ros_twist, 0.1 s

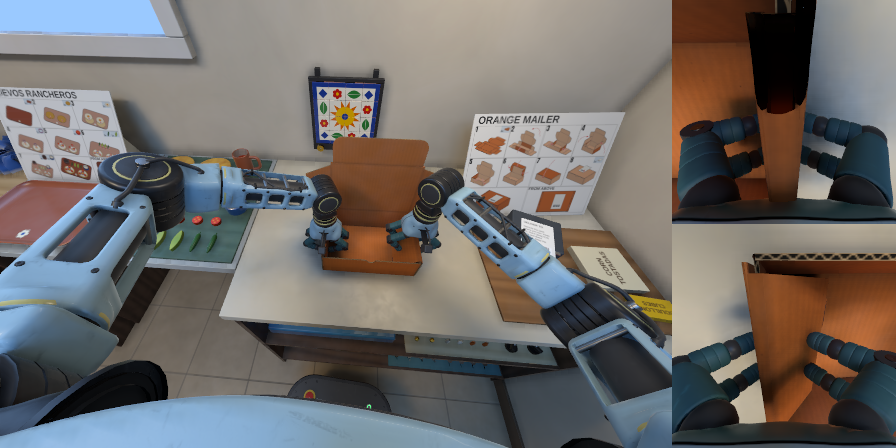R 497 -137 33, -1 7 -100, -6 100 7, 40, tips 18 -28 113, 19 28 112, -19 28 113, -19 -29 113. L 486 88 -5, 1 0 -100, -5 100 -1, 6, tips 19 12 107, 19 -11 107, -19 -10 107, -19 12 107. Base. Head 8 52. Camera 123 10 580, 61 9 -79, 14 -99 0

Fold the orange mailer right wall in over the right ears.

right_twist: {linear: {x: 0.000, y: -0.004, z: -0.057}, angular: {x: -0.03, y: 0.02, z: 0.00}}
right_gripper: {position: 0.037}
right_thumb: {thumb_x: 0.000, thumb_y: 0.040, thumb_z: -0.020}
right_index: {index_x: 0.000, index_y: 0.000, index_z: 0.000}
right_middle: {middle_x: 0.000, middle_y: 0.000, middle_z: 0.000}
right_ring: {ring_x: 0.000, ring_y: 0.047, ring_z: -0.020}
left_twist: {linear: {x: 0.000, y: 0.000, z: 0.000}, angular: {x: 0.00, y: 0.00, z: 0.00}}
left_gripper: {position: 0.004}
left_thumb: {thumb_x: 0.000, thumb_y: 0.000, thumb_z: 0.000}
left_index: {index_x: 0.000, index_y: 0.000, index_z: 0.000}
left_middle: {middle_x: 0.000, middle_y: 0.000, middle_z: 0.000}
left_ring: {ring_x: 0.000, ring_y: 0.000, ring_z: 0.000}
cmd_vel: {linear: {x: 0.000, y: 0.000}, angular: {z: 0.00}}
head: {pan: 0.00, tilt: 0.00}
